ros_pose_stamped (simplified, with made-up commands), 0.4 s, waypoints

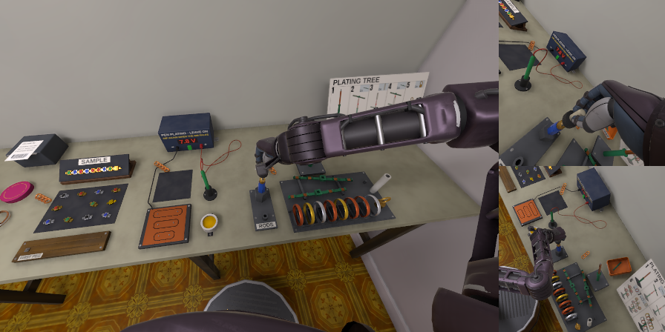R 437 10 184, 3 6 -100, 86 50 5, 3, tips 14 30 104, 20 46 105, 5 46 105, -8 35 47, -18 35 42. Base. Head 7 51. Camera 127 8 562, 63 8 -78, 13 -99 0
pose: {position: {x: 0.4370, y: 0.0100, z: 0.1844}, orientation: {x: -0.498, y: -0.866, z: -0.031, w: 0.002}}
gripper: {position: 0.0035}
thumb: {thumb_x: 0.0137, thumb_y: 0.0297, thumb_z: 0.1040}
index: {index_x: 0.0204, index_y: 0.0459, index_z: 0.1051}
middle: {middle_x: 0.0049, middle_y: 0.0458, middle_z: 0.1045}
ring: {ring_x: -0.0081, ring_y: 0.0353, ring_z: 0.0472}
little: {little_x: -0.0183, little_y: 0.0347, little_z: 0.0425}
base: {forward: 0.0000, left: 0.0000, turn_left: 0.000}
head: {pan: 0.129, tilt: 0.887}

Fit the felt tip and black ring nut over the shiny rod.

pose: {position: {x: 0.4364, y: 0.0098, z: 0.1768}, orientation: {x: -0.498, y: -0.866, z: -0.031, w: 0.002}}
gripper: {position: 0.0000}
thumb: {thumb_x: 0.0147, thumb_y: 0.0447, thumb_z: 0.0987}
index: {index_x: 0.0183, index_y: 0.0378, index_z: 0.1019}
middle: {middle_x: 0.0050, middle_y: 0.0388, middle_z: 0.1006}
ring: {ring_x: -0.0083, ring_y: 0.0346, ring_z: 0.0479}
little: {little_x: -0.0180, little_y: 0.0348, little_z: 0.0424}
base: {forward: -0.0001, left: 0.0001, turn_left: 0.000}
